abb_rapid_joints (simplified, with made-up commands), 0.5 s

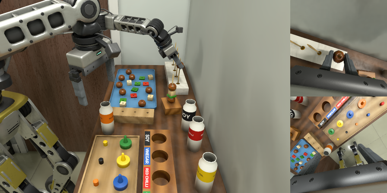R joints 111 25 -92 77 -70 97 -113, 497 -100 261, 1 9 -100, -24 -97 -9, 110. L joints 90 46 -89 64 -114 63 44, 665 393 138, 55 20 -81, 35 -94 0, 31. Torso joints 393. Base. Camera 743 -558 551, -21 82 -53, 97 25 0
T_ROB_R: MoveAbsJ [111.3,25.2,-92.1,76.6,-70.0,96.6,-112.9], v10, fine, tool0;
T_ROB_R: g_MoveTo 110.0;
T_ROB_L: MoveAbsJ [89.8,45.8,-89.2,63.6,-113.9,63.1,43.8], v10, fine, tool0;
T_ROB_L: g_MoveTo 30.9;
Set_torso [392.5];
Set_base [0.0,0.0,0.0];

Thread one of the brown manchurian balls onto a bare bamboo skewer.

T_ROB_R: MoveAbsJ [111.2,25.2,-92.1,76.5,-70.1,96.5,-112.9], v10, fine, tool0;
T_ROB_L: MoveAbsJ [84.2,44.9,-91.9,62.0,-115.6,56.3,46.6], v150, fine, tool0;
T_ROB_L: g_MoveTo 27.3;
Set_torso [394.0];
